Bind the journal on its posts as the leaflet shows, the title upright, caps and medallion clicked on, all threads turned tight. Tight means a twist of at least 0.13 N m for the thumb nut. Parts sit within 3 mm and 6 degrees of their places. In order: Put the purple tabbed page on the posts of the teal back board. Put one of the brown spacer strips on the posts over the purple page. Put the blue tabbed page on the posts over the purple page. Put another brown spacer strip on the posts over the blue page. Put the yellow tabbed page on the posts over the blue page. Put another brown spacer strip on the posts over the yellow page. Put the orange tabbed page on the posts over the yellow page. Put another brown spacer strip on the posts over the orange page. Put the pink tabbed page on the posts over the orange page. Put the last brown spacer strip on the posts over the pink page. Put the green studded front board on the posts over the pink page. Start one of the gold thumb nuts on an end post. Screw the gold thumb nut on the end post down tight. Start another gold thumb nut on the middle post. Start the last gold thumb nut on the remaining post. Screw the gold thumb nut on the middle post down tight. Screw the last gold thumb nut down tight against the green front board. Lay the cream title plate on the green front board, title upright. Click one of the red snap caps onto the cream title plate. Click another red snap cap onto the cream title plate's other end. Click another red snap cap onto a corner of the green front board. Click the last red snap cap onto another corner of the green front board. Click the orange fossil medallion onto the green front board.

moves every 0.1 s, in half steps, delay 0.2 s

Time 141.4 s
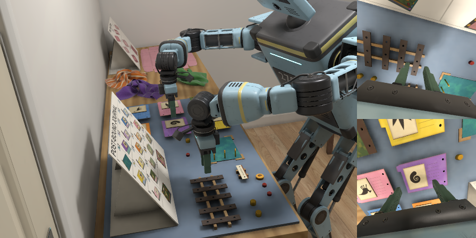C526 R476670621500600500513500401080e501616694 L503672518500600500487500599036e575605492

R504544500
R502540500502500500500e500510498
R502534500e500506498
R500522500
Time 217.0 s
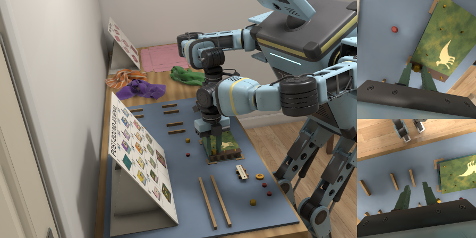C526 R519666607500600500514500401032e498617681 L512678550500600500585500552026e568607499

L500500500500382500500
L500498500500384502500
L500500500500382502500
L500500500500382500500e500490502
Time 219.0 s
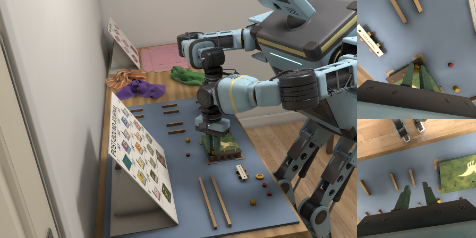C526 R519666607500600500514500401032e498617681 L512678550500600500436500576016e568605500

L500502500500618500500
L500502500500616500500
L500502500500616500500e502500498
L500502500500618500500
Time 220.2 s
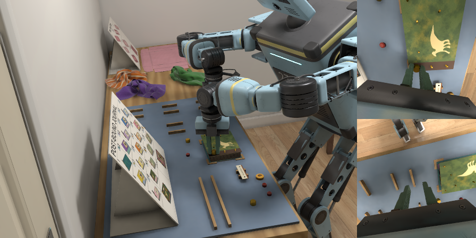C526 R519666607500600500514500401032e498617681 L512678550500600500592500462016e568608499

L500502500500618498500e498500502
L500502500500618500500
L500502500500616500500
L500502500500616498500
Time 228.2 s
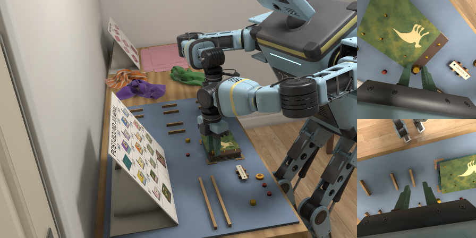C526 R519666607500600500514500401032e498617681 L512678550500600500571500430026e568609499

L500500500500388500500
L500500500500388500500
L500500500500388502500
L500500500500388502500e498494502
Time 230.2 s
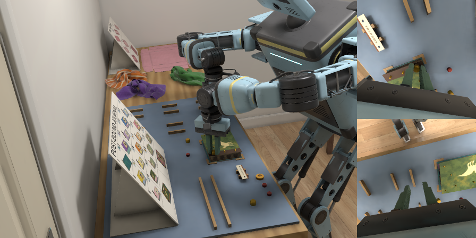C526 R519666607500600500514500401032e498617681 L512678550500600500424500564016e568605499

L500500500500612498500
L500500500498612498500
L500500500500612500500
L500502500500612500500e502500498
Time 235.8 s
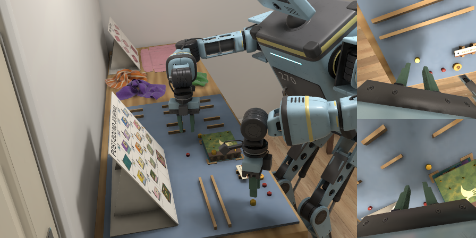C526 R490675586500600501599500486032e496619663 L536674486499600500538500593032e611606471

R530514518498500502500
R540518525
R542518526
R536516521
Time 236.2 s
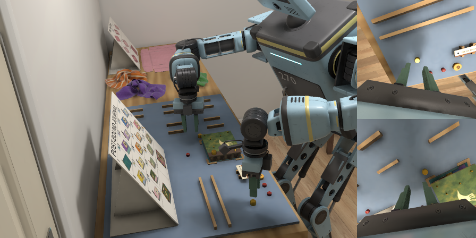C526 R496678590499600500599501487032e497621667 L536674487499600500538500593032e611606471

R523514514
R511514507
R504518504
R502522502
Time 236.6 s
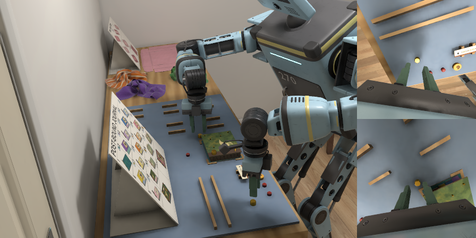C526 R501681593499600500599501487032e497623671 L536674487499600500538500593032e611606471

R500520500500498500500
R500516498
R500512500
R500508500
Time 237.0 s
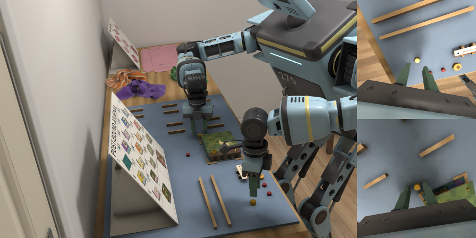C526 R501685593499600500599501487032e497625671 L536674487499600500538500593032e611606471

hold
hold
R500500500500500500477
hold
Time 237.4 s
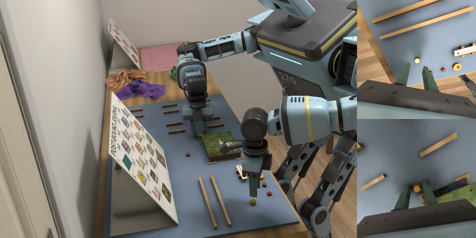C526 R501686593499600500599501487032e498626671 L536674487499600500538500593032e611606471

hold
hold
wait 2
R500492500e498488500
R500484500
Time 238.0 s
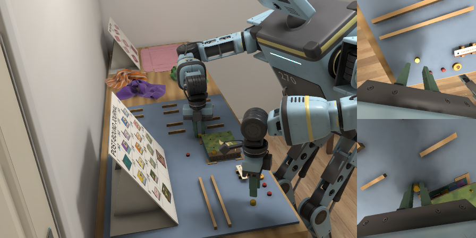C526 R501686593499600500599500487017e498626671 L536674487499600500538500593032e611606471

R500472500
R500462498500492500500
R503456494500454500500
R509460485500412500500
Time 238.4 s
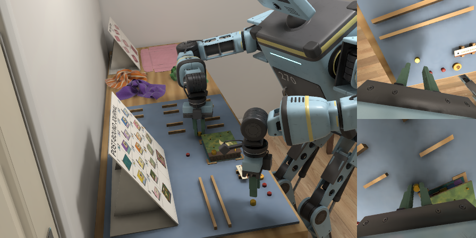C526 R501682593499600500599501488017e497622671 L536674487499600500538500593032e611606471

R516470471500392500500e497478466
R520482456502390500500e498484452
R527490441500390500500e501492436
R532498431500388500500e504494429
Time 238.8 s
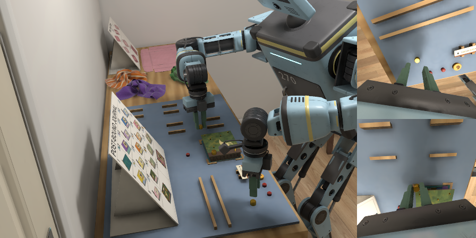C526 R504674589500600500586500551017e496618664 L536674487499600500538500593032e611606471

R534500427500388500500e508494425
R536500427498388500500e512496425
R536500427498388500500e516498426
R534498429498390502500e520496428
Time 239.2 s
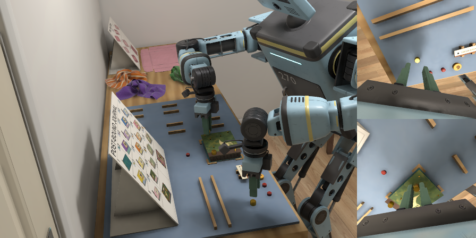C526 R510673576501600501529499596017e497617652 L536674486499600500538500593032e611606471

R531500435498390502500e522496432
R527500443498388500500e521496442
R522500454500388500500e518496456
R515500465500392500500e517496462
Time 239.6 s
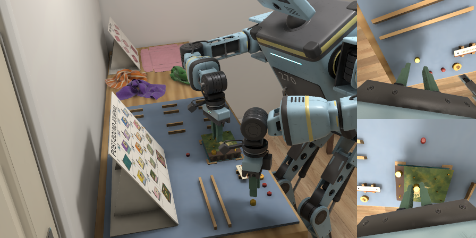C526 R518674559500600500439500580017e503616633 L536674486499600500538500593032e611606471

R510500477498412500500
R507500489498438500500
R502500496498466500500
R500500498500488500500
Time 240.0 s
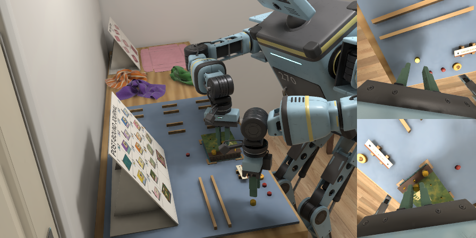C526 R521674552500600500402500520017e505616627 L536674486499600500538500593032e611606471

hold
hold
hold
R500504498 L498512502
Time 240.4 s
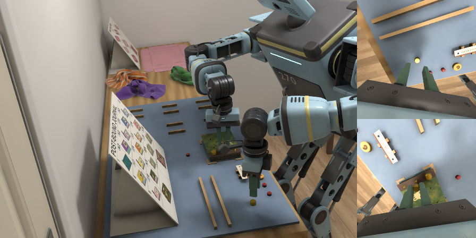C526 R521674552500600500400500510017e505616627 L536674486499600500538500593032e611606471

R501510494 L496524502498500498500
R501514492 L496532502
R499512494 L498536502
R500510498 L498534502
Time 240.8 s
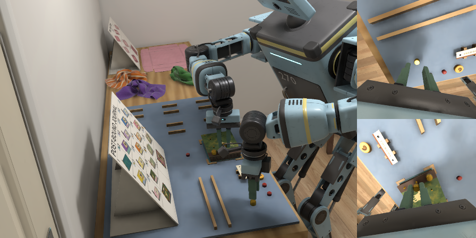C526 R521675551500600500400500510017e506617626 L535678487500600500538500593032e609608471

R500508500 L498528502
R500508500 L498518500
R500508500 L500512500
R500508500
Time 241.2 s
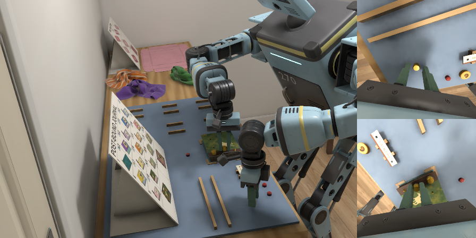C526 R521677550500600500400500510017e506618626 L535684487500600500538500593032e608610471

R500506500 L500502500
R500504500
hold
L500500500500500500477
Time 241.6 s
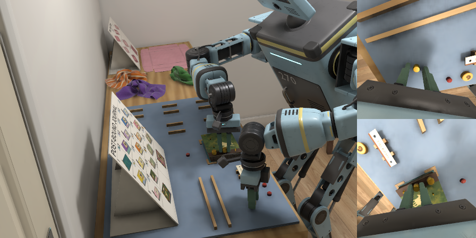C526 R521678550500600500401500510017e506619626 L535685487500600500538500593032e608611472

hold
hold
hold
hold
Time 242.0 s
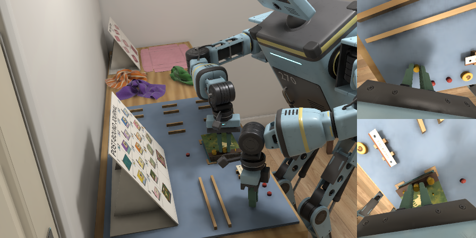C526 R521678550500600500401500510017e506619626 L535685487500600500538500593016e608611472

hold
R500502500500548500500
R500502500500596500500e500500500
R500500500500614500500
R500500500500614500500
R500500500500614500500e500506500
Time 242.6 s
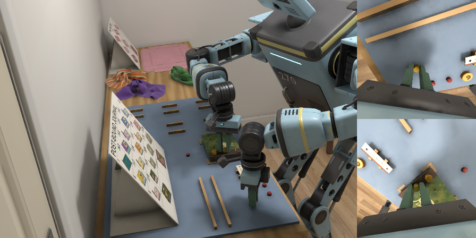C526 R521679550500600500415500553016e506619626 L535685487500600500538500593016e608611472

R500500500500614500500
R500500500500614500500
R500500500500614498500e500504500
R500500500500614498500
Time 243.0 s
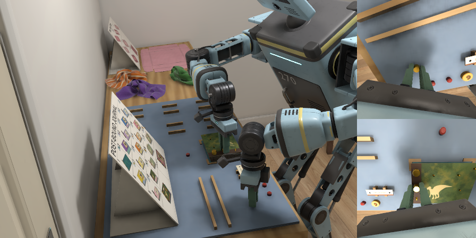C526 R521679550500600500485500599016e506621626 L535685487500600500538500593016e608611472

R500500500502616500500
R500500500502616500500e502506500
R500500500500614500500
R500502502500614500500
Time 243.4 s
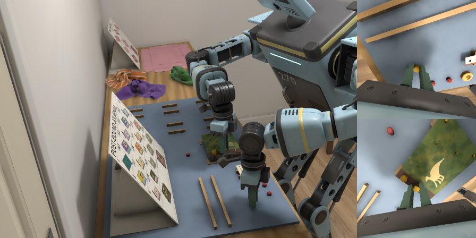C526 R521679550500600501566500575016e506622626 L535685487500600500538500593016e608611472

R500502502500614500500e500508502
R500502500500614500500
R500502500500614500500
R500502500500616500500e500510504
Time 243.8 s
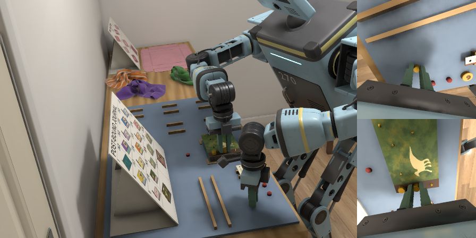C526 R521679550500600500600500498016e507624626 L535685487500600500538500593016e608611472

R500502500500616500500
R500502500500614500500
R500502500500614500500
R500502500500614498500e502510502
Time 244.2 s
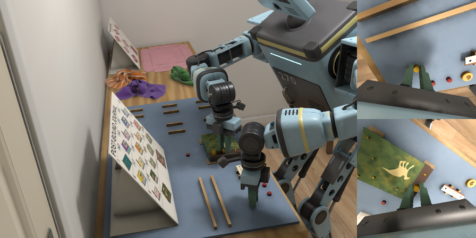C526 R521679550500600500563500422016e507627626 L535685487500600500538500593016e608611472

R500502500500614498500
R500502500500614500500
R500502500500614500500
R500502500502616500500e504514500
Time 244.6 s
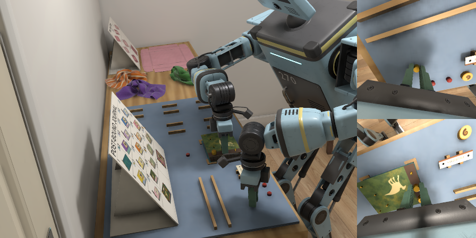C526 R521679550500600500482500402016e508630626 L535685487500600500538500593016e608611472

R500502502502600500510
R500502502500518500500
R500500500500430500500
R500498500500390500500e494478501
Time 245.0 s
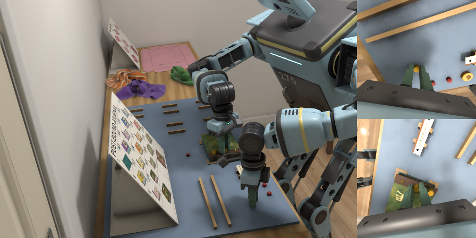C526 R521679550500600500421500439025e509632626 L535685487500600500538500593016e608611472

R500500500500382500500
R500498500500382500500
R500500500500382500500
R500500500500382500500e496482500
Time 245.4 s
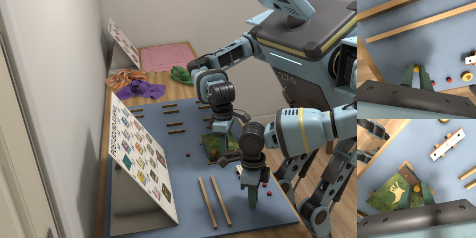C526 R521679550500600501489501401026e508629626 L535685487500600500538500593016e608611472

R500500500500382500500
R500498500500384500500
R500500500500384498500
R500500500500382498500e496484502
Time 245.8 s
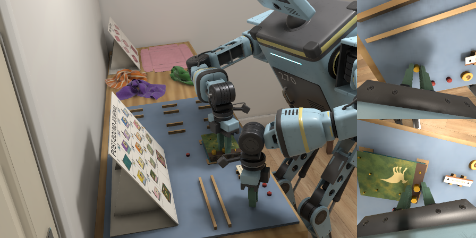C526 R521679550500600500571501429026e507626626 L535685487500600500538500593016e608611472

R500500500500382500500
R500500500498382500500
R500500500498382500500
R498500500500384500500e500488496
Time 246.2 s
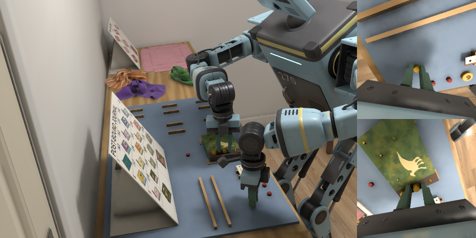C526 R521679550500600500599500510026e507624626 L535685487500600500538500593016e608611472

R500500500500384502500
R500500498500382500500
R500500500500382500500e500492498
R500500500498384500500
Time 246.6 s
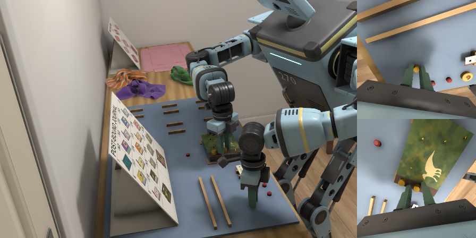C526 R521679550500600500555500584026e506622626 L535685487500600500538500593016e608611472

R500500500498384500500
R500500500500382500500e500492498
R500500500500382500500
R500500500500384500500
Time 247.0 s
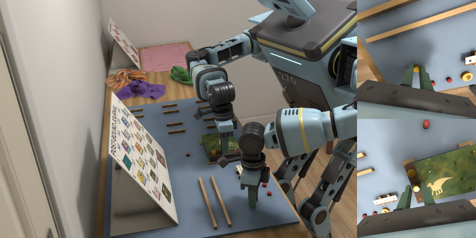C526 R521679550500600500481500598026e506621626 L535685487500600500538500593016e608611472

R500500500500384500500e500490498
R500500500498382500500
R500498500498398500483
R500500500500482500500
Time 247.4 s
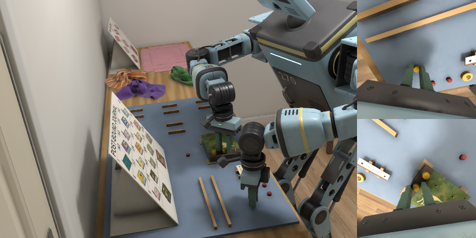C526 R521679550500600501407500537026e506619626 L535685487500600500538500593016e608611472

R500500500500570500500e500498498
R500500500500610500500
R500500500500616500500
R500500500502618500500
